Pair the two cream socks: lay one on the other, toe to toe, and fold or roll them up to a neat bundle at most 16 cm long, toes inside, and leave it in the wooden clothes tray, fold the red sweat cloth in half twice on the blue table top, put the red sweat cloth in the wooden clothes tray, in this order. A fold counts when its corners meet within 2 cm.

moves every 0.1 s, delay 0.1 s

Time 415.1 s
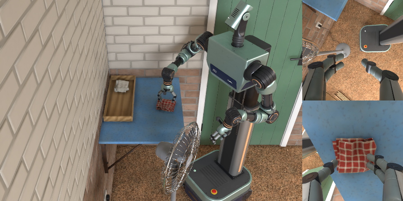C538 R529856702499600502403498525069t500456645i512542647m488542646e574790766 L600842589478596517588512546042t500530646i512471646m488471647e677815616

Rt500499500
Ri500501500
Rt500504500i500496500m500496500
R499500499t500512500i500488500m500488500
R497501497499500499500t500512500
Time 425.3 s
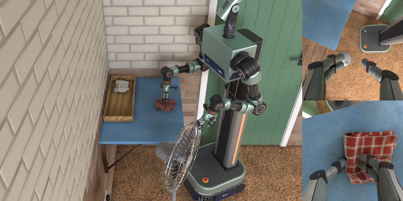C538 R529868716498600493479493402029t500476645i512522647m488522647e598816760 L584842619480596519593512534042t500530646i512471646m488471647e663815636

R500502497t500505500i500494500m500494500
R500502497499500500500t500505500m500494500
R500502498t500505500i500495500m500494500
R500502498t500505500i500494500m500494500
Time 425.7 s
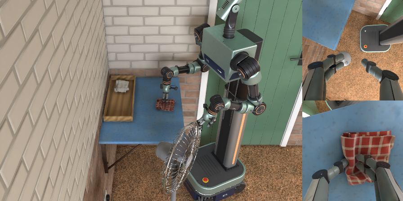C538 R528868715498600493480492402018t500481645i512516647m488515647e598816758 L584842619480596519593512534042t500530646i512471646m488471647e663815636

R500502498t500505500m500494500
R500502498501500499500t500505500i500494500m500494500
R500502498t500506500i500494500m500494500
R500502497i500494499m500493499
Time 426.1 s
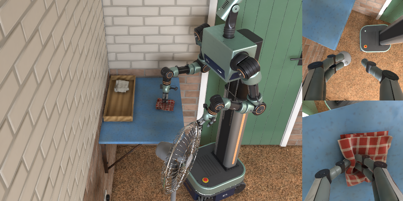C538 R528867714498600492480492402009t500485646i512511647m488510647e598817756 L584842619480596519593512534042t500530646i512471646m488471647e663815636

R500503498501500500500t500500499i500493499m500493499
R500503499t500499499i500494499m500493499
R500503499501500499500i500494499m500499499
Ri500494500
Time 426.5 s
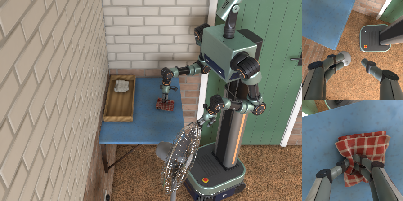C538 R528867713498600493480493402003t500485646i512506647m488505647e598817754 L584842619480596519593512534042t500530646i512471646m488471647e663815636

Rt500504499i500498499m500497499
Rt500508497i500496497m500493498
R501503502t500512496i500493496m500490497
Rt500512495i500492496m500490496
hold
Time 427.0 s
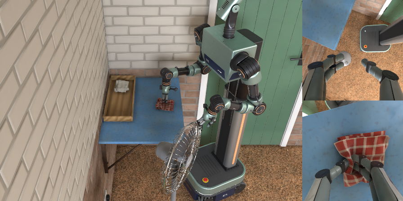C538 R528867712499600494480493402002t500486645i512505646m488505647e598818753 L584842619480596519593512534042t500530646i512471646m488471647e663815635

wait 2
R501502501
R501498502
R501492501
R500482500
R498473499
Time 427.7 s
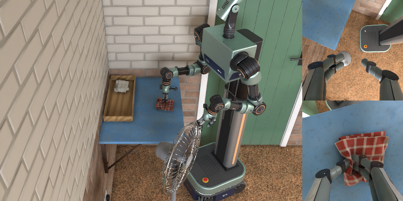C538 R528866713499600494480494402001t500486645i512504646m488504647e598817753 L584842619480596519593512534042t500530646i512471646m488471647e663815635

R492469498499500501500
R485469495498500501500
R475470492496500502500
R467471489495500502500
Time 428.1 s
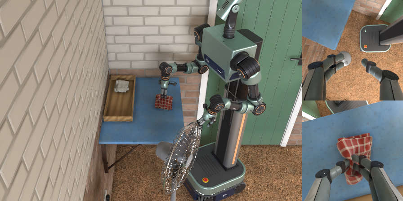C538 R524854712498600492480492402001t500486645i512504646m488504647e591818755 L584842619480596519593512534042t500530646i512471646m488471647e663815635

R463472488495500502500
R462472487494500502500
R462473487495500502500
R461475486495499502500
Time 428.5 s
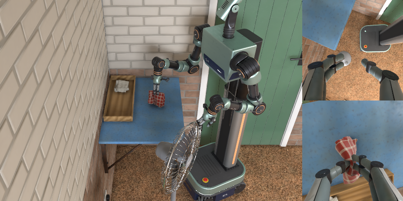C538 R509843706495599485480484403001t500486645i512504646m488504647e573817754 L583842619480596519593512534042t500530646i512471646m488471647e663815635

R461483486496498502500
R459488485497497501500
R456493484499496500500
R455495484499495500500
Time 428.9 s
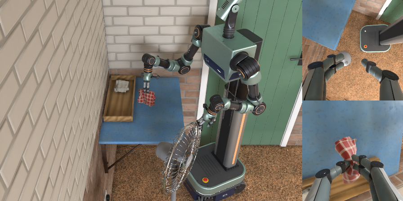C538 R491835700494598479483478404001t500486645i512505646m488504647e557813747 L583842619480596519593512534042t500530646i512471646m488471647e663815636

R456497484499495500500
R455497484500495500500
R456497484500495500500
R456496484499495501500
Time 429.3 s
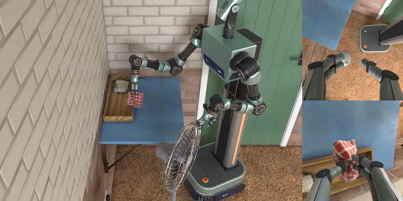C538 R471834693497597478490478403001t500486645i512505646m488504647e541806735 L583842619480596519593512534042t500530646i512471646m488471647e663815636

R455497484499495501500
R458499485498496500500
R466505489496497500500
R474512494493498501500
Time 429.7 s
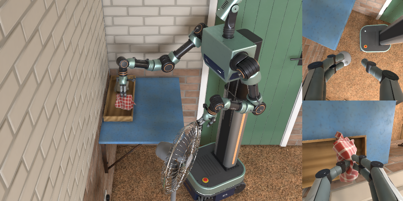C538 R452833686500597476497476403001t500486645i512505646m488504647e527792725 L583842619480596519593512534042t500530646i512471646m488471647e663815636

R486520501490499502500
R494523507489500502500
R499524514490500501500
R500521518491500501500
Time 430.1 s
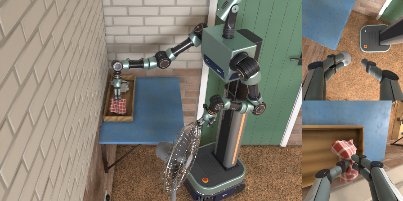C538 R444840685500593464499464407001t500486645i512505646m488504647e522786726 L583842619480596519593512534042t500530646i512471646m488471647e664815636

R501519521493501501500
R501517523495501501500
R502515526497500502500
R502514528498500502500
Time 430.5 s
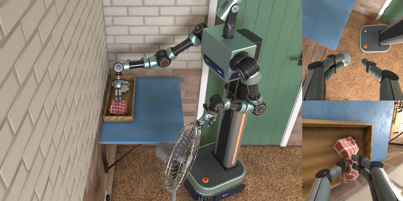C538 R444849693499589454499454411001t500486645i512505646m488504647e523788733 L583842619480596519593512534042t500530646i512471646m488471647e664815636

R502512527499501502500
R502513528500501502500
R502513526501500502500
R502513526502500502500
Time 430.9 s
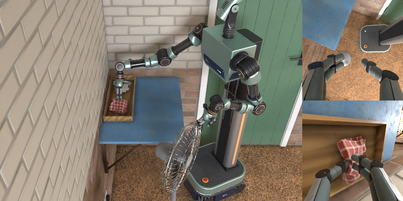C538 R444855705496588453500453412001t500487645i512505646m488504647e525790741 L583842619480596519593512534042t500530646i512471646m488471647e663815636

R502513524502501503500
R502511522503501503500
R502510520504501502500
R501509517504501502500
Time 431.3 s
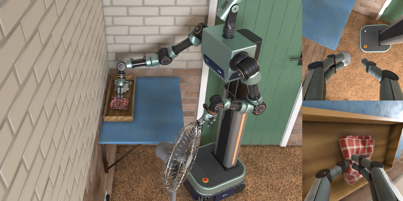C538 R445861716493589456501455410001t500486645i512505646m488504647e527791746 L583842619480596519593512534042t500530646i512471646m488471647e663815636

R501507513503500502500
R501503508502500501500
hold
R502499501
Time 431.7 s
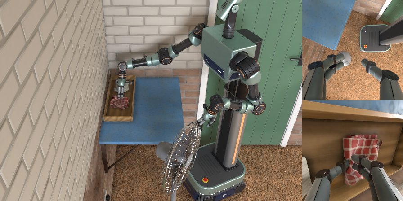C538 R444865721491591459501459409001t500486645i512505646m488504647e527792747 L583842619480596519593512534042t500530646i512471646m488471647e663815636

R502499500
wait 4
R502498499
hold
hold
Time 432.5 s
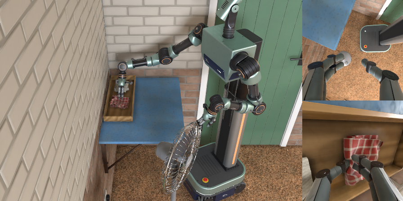C538 R445865722491591460501460409001t500486645i512505646m488504647e528792748 L583842619480596519593512534042t500530646i512471646m488471647e663815636

hold
R501498499t500507497i500496498m500495497
R501497499t500494500i500511501m500511500
R501496500t500480501i500525501m500528501
R501496500t500474501i500530501m500533501
R501495500t500480500i500523500m500526500
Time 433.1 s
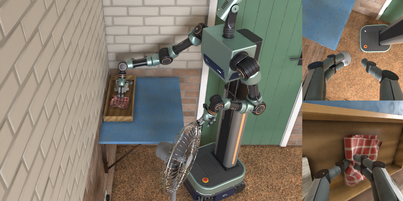C538 R445864721491591460501460409015t500481645i512513647m488512647e528792748 L583842619480596519593512534042t500530646i512471646m488471647e663815636

R501495500t500488500i500514499
R501495501t500493500m500505499
R501494500501500500500t500496500
R502490501504500499500t500499500
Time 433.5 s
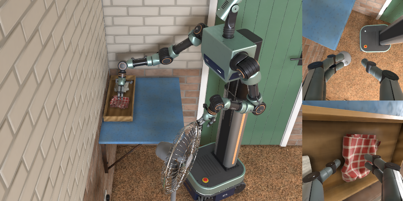C538 R445862722491591460501460408059t500461646i512536647m488537647e528792748 L583842619480596519593512534042t500530646i512471646m488471647e663815636

R503485499507500498500t500501500
R504481491511500498500
R506480480514500497500
R509482467515500497500
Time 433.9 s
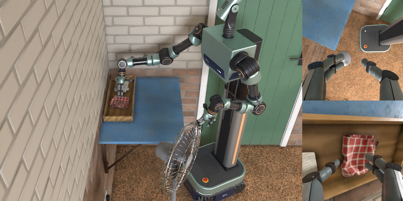C538 R445857721493595469500469405061t500460646i512538647m488538647e529793747 L583842619480596519593512534042t500530646i512471646m488471647e663815636

R511486456515500497500
R512489453514500497500
R512491456513500497500
R510493466510500497500
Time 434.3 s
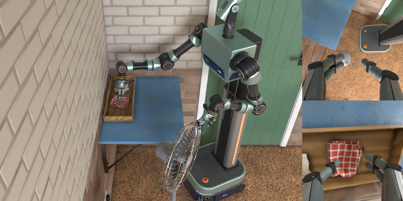C538 R449852705497599490499490401061t500460646i512538647m488538647e528794731 L583842619480596519593512534042t500530646i512471646m488471647e663815636

R506495479506500498500
R503497492
hold
R501499501
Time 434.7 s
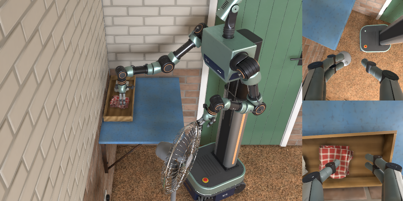C538 R452850695500600500499500400061t500460646i512538647m488538647e528791720 L583842618480596519593512534042t500530646i512471646m488471647e663815636

hold
hold
R500502498499500501500
R498505495496500501500
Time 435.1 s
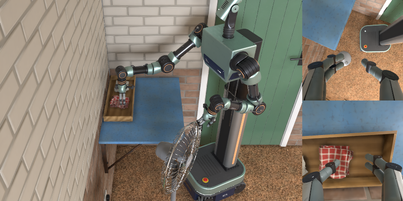C538 R452850695500600500499500400061t500460646i512538647m488538647e528792720 L583842619480596519593512534042t500530646i512471646m488471647e663815636

R497509490492500501500
R495511488490500502500
R495515488491500501500
R497515491493500501500
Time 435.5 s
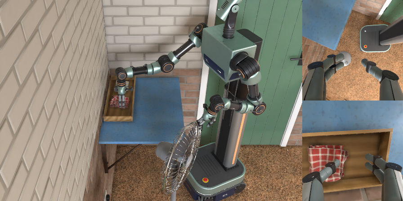C538 R450854691498600490499490400061t500460646i512538647m488538647e527791721 L583842619480596519593512534042t500530646i512471646m488471647e663815636

R499514495496500501500
R501514499498500502500
R501509499
R502506500
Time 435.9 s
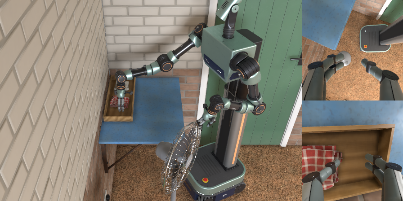C538 R449860688497599484499484401061t500460646i512538647m488538647e526790720 L583842619480596519593512534042t500530646i512471646m488471647e663815636

hold
hold
hold
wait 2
R501499501
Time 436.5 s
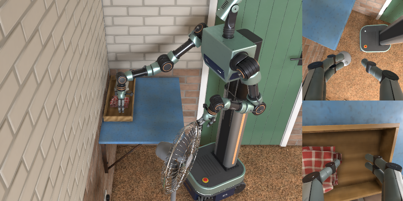C538 R449862688497599484499483401061t500460646i512538647m488538647e526790720 L583842619480596519593512534042t500530646i512471646m488471647e663815636

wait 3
R501499501
R501501501
R502502500
R501502500
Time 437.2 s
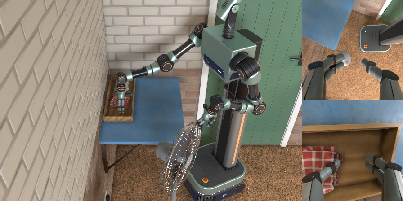C538 R449863688497599484499484401061t500460646i512538647m488538647e526790720 L583842619480596519593512534042t500530646i512471646m488471647e663815636

R501502500
R501502500
R502502500
R501502500
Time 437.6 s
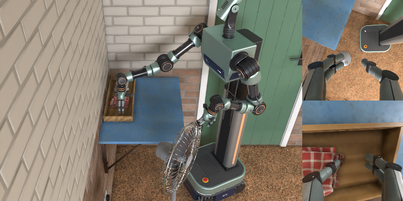C538 R449864688497599484499484401060t500460646i512538647m488538647e526789720 L583842619480596519593512534042t500530646i512471646m488471647e663815636

R501503500
R502498500
hold
hold
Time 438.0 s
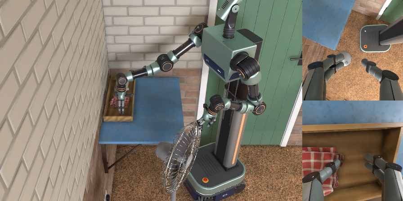C538 R449864688496599484499484401060t500460646i512538647m488538647e525789720 L584842619480596519593512534042t500530646i512471646m488471647e663815636

hold
hold
hold
R503499501t500501500
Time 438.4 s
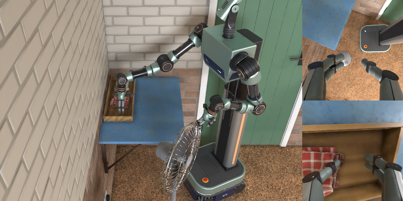C538 R449864688497599484499484401060t500461646i512538647m488538647e526789720 L584842619480596519593512534042t500530646i512471646m488471647e663815636

R506499502
R507499503
R507499503
R507499502
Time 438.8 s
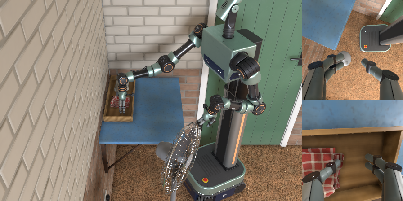C538 R451864689496599484499483401059t500461646i512538647m488538647e528792721 L583842619480596519593512534042t500530646i512471646m488471647e663815636

R507499502
R504499501t500499500
hold
hold
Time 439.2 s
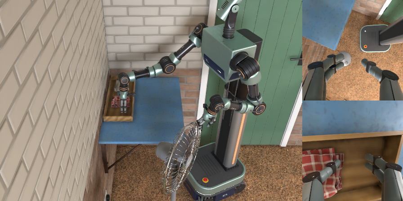C538 R453864690496599484499484401060t500461646i512538647m488538647e530795723 L584842619480596519593512534042t500530646i512471646m488471647e663815636

hold
hold
R501499500
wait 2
R501497500
R501494500
R501492499
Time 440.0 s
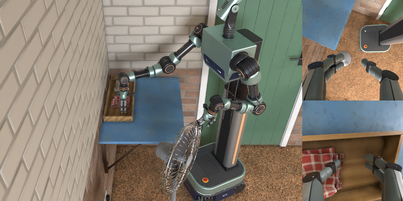C538 R452864689497599484499484401060t500461646i512538647m488538647e530795722 L583842619480596519593512534042t500530646i512471646m488471647e663815636

R501492498
R501494495500500498500
R501497494500500497500
R501501495
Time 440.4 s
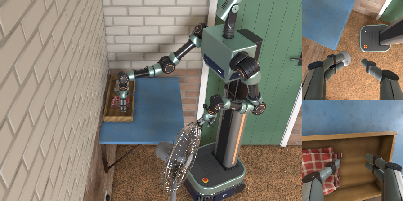C538 R452861688498599483499483401060t500461646i512538647m488538647e529794722 L584842619480596519593512534042t500530646i512471646m488471647e663815636

R501504498
R501506500
R501505501
R501503500
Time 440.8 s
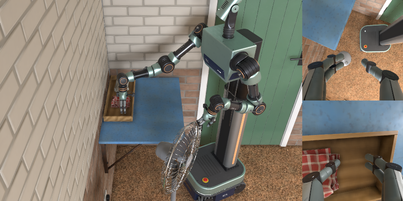C538 R453864687499599484499484401060t500461646i512538647m488538647e528792720 L583842619480596519593512534042t500530646i512471646m488471647e663815636

R501502500
hold
hold
R503499499
R505499499
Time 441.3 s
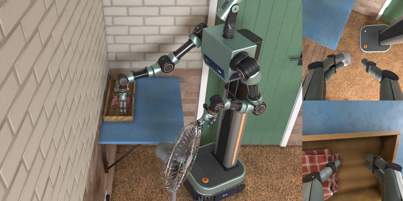C538 R452865687499599484499484401060t500461646i512538647m488538647e528791720 L584842619480596519593512534042t500530646i512471646m488471647e663815636

R506499498
R506499498
R506499498
R506499498
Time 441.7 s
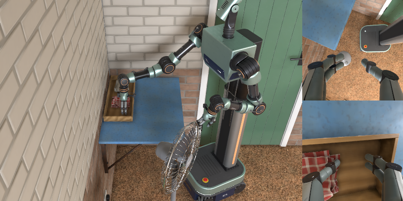C538 R454865686499599484499484401060t500461646i512538647m488538647e529794720 L583842619480596519593512534042t500530646i512471646m488471647e663815636

R506499498
R506499498
R506499498
R506499499
